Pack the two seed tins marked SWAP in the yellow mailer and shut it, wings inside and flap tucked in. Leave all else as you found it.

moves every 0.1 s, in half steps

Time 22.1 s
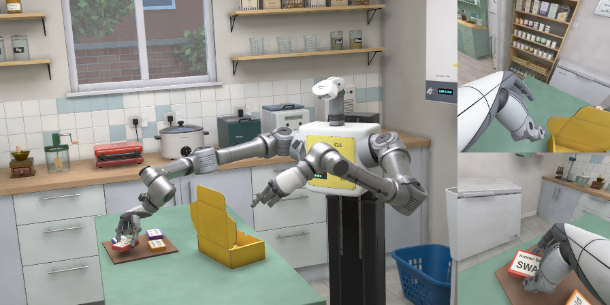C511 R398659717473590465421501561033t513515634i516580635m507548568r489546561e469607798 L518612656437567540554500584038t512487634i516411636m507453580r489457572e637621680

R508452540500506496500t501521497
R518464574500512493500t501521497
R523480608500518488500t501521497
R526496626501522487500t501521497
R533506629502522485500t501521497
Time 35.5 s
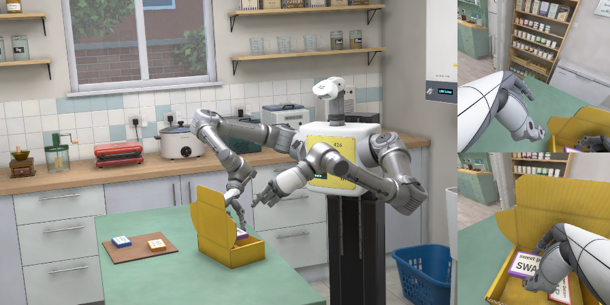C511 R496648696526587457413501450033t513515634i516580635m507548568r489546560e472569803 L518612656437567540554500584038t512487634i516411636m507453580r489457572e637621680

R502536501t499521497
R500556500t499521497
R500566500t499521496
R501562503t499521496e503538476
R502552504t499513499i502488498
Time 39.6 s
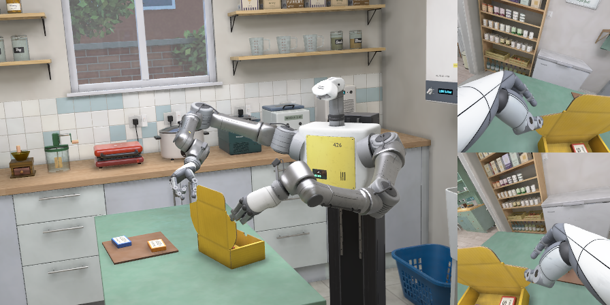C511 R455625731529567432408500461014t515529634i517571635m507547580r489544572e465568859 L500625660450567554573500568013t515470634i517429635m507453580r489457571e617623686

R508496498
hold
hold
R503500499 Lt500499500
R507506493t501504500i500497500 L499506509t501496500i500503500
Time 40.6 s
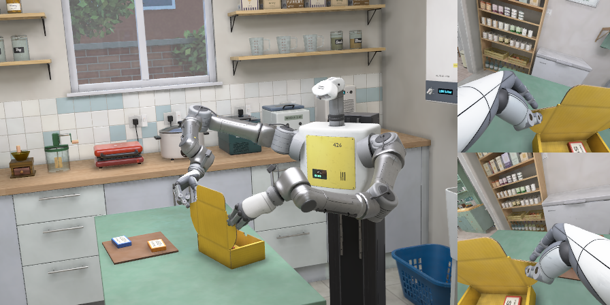C511 R459631724527567431407500464003t516536634i517564636m507547580r489544572e463570851 L496631666450567554573500568002t516462634i517436636m507453580r489457571e616627687

R513506494500516500500t501504500i501495500 L498506511500492500500t501496500i501505500
R512500500500526500500i501495500 L504498505500484500500t501496500i501505500
R509498501500538500500t500504500i500495500 L507498504500474500500t501496500i501505500e521508496
R512498500500546500500t500503500i500495500 L509498505502464501500t501496500i500505500e525508494
R521500504494556501500t500504500i500497500 L513498510501454503500t500495498i500506498e531506491
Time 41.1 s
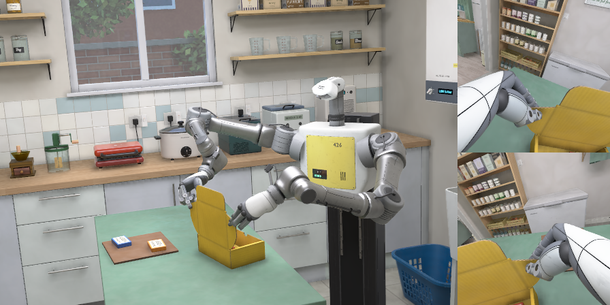C511 R460632724506566425400501492000t517541634i517559636m507547580r489544572e463571844 L496631666439567543557500582000t517459635i518442636m507453580r489457571e620629686

R531500507490564501500t500506498i501492497r500500499 L516500517502446504500t502483493i503518492m500500497r500500497e530504493
R541500506486568503500t502518493i504480491m500500497r500500497 L518500520501444506500t503471486i506529484e518506497
R544500501487566506500t503529486i506469484r500500497 L517500522503446507500t504468484i507531482m500500497r500500497e501510503
R546500493487560506500t504532484i507468482m500500496r500500497 L515498526501450506500t503469485m500500497r500500497e486514508
R546500486487552506500t503530485m500500497r500500497e536508369 L513498529501454506500t503470485i506531482m500500497r500500497
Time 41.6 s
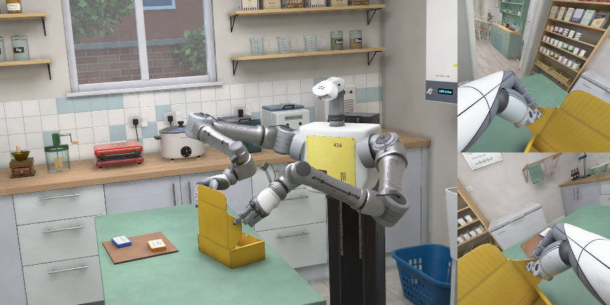C511 R467632725463557426411500545000t517544633i518556635m507547576r489544568e465574818 L500632670423563511514501599000t518456633i518443635m507453575r489457567e625631686

R544500482492532505500t503529485m500500497r500500497e539490395 L511498535501460506500t503470485m500500497r500500497
R538498481t502522490i505475488e533478431 L508500540501466506500t503470485m500500497r500499497e471498508
R529498483500492500500t501508497i502491497m500500501r500500501e516482474 L504500547501466506500t503471486i506532482m500500497r500499497e465476504
R522502488500476500500t500499500i500501500r500500502 L498502553500464504500t503471486m500500497r500499497e454460502
R519504500503466499500 L495506553500458504500t503471486m500500497e441430501
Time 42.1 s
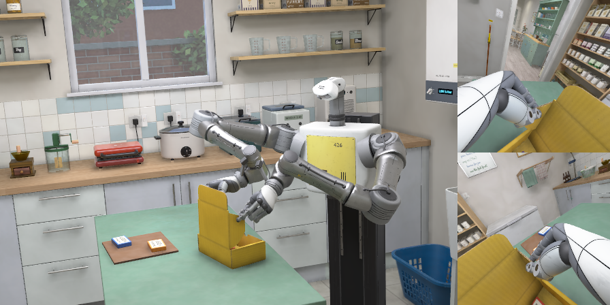C511 R474632721462554425411500545000t517542634i517561636m507547576r489544567e470570805 L502632678420558484481500598000t517456634i518443635m507452571r489455562e618629687

R520506513504462498500i500499499 L497508550500456504500t503470485m500500497r500499498e429410505
R524510517504466498500t500500499 L504510543500460504500t503470485m500499498e434424511
R530514516504472498500t500499499i501497498 L511514535498468503500t503470485r500498499e446450516
R533518511506480499500t499494499i500502498m500500501r500500501 L518518528498482503500t503470485m500499499e471466508
R535520512506484499500t499490500i500505498m500500502r500500502 L522522521499494502500t503470485e494472499
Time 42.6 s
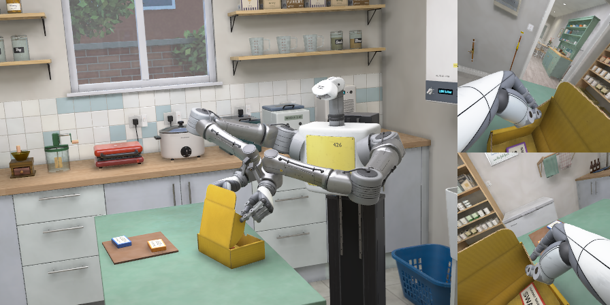C511 R480635724479556420403500525003t516538633i517566636m507547576r489544568e467569814 L504635685424553462455501589000t517456634i518443635m507451568r489453560e606613688

R535524512506488499500t498485500i500509498m500500502r500500503 L524524517t503470485e507476493
R531526514506488499500t498487501i500511498m500500502 L526528516t503469485e506476494
R527528517506486499500t498490500i499513498m500500502 L524530515t503469485i506531483e505480496
R522528521504486498500t499491500i500514499 L522534514t503469485e505482496
R514516530507488493500t498491500i500515500 L521538511t503469485e501478498
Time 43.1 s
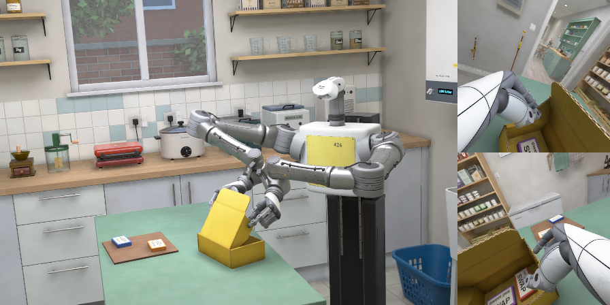C511 R488642729489560421401500513033t513518634i516588633m507547580r489544571e466571815 L510642688424551461455500589000t517457634i518444635m507451568r489453560e608607687

R504498540510488487500t498490500i500510501m500500501 L518538509t503469484e498476499
R485478552514486481500t498489500i500506502r500500501 L515532507t503468484e497484501
R467468553519484477500 L510526504t503468484e497490501
R454468533522482471500 L506520501t503468484e497492501
R448474501523480470500t500499500 L504516500t503468484i505529484e493486503
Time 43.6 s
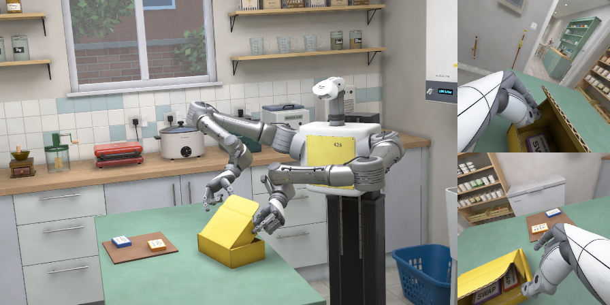C511 R482638739512571431402518502050t511505634i516596635m507547580r489544572e465565840 L513647689423551461455500589000t517457634i519445635m507451568r489453560e608603686

R437488457527478465500 Lt503468484e493488503
R433500419530474460500 L502510497t503468484
R446510386529474457500 L502510497t503468484e492482502
R468518372528474459500 L501510498502500497500t502475489i503523489e488478504
R502526367525476464500 L501506498t501491497i501508497e490480505
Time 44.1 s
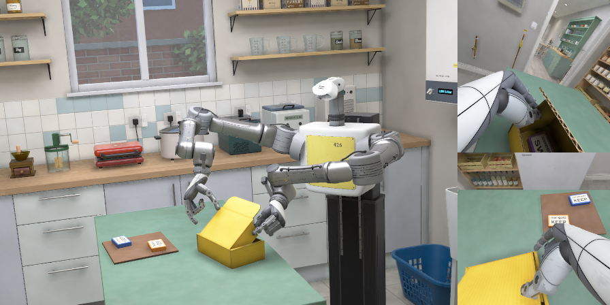C511 R471640717550575457415552491051t511505634i516596635m507547580r489544572e464569830 L513648689423551461455500589000t517458634i519445635m507451568r489453560e607598687

R529530372520480468500 Lt500500499i500499500
R546530392515484476500 L501506498t500501500e490484505
R547532416511488483500 Li500499500e489476507
R540534450506494490500 L502500501i499499500
R532530475 Lt500501500i499497500e492484505
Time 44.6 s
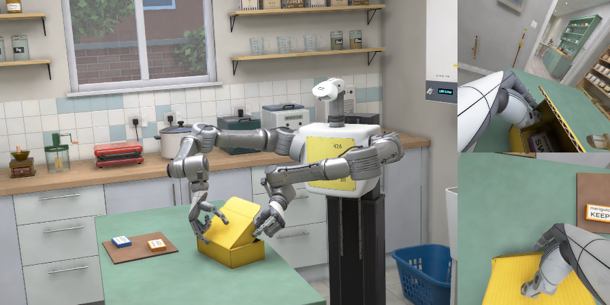C511 R480648696566569472426566489050t511505634i516596635m507547580r489544572e469583801 L513649688424552462455500589000t517460634i519443635m507451568r489453560e605594688

R520516491 Lt500504500i499493500m500501503r500501503
Lt499505499i499493500m500501504r500503506
Lt500503500m500501508r500503507
Lm500500505r500502507
Rt500501500 L506496501i499499501m500499504
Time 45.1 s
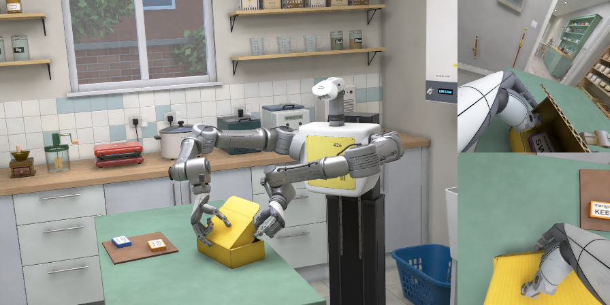C511 R482650695567569471426567489051t511505634i516596635m507547580r489544572e470584799 L513649689424553462455500589005t516465634i517435635m507452575r489457568e605592688

L516492508t500499500m500500502r500500503e499484502
R506500501 L531484519498502499500m500500502e500460504
Rt500502500 L545470535494506494500m500500502e498430511
L552460549490510489500t500499500i500503500m500501503e491408523
L545444556481518481500t501496500i501506500e494402525
